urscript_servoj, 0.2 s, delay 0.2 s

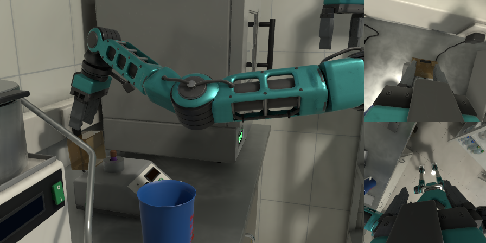R joints 131 12 -83 97 -48 98 -88, 283 22 386, 0 0 -100, 0 -100 0, 94. L joints 70 56 -33 52 -136 94 -154, 537 620 204, 26 26 -93, 71 -71 0, 46. Torso joints 232. Camera -340 798 433, 85 -45 -26, -47 -88 0
servoj([2.2875, 0.2035, -1.4451, 1.7000, -0.8316, 1.7106, -1.5421]) # right
rq_move(0) # right
servoj([1.2268, 0.9787, -0.5821, 0.9117, -2.3662, 1.6343, -2.6912]) # left
rq_move(131) # left
set_torso([0.232])

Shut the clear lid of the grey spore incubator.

servoj([1.2510, 0.9411, -0.6027, 0.7980, -2.3903, 1.5560, -2.7368]) # left
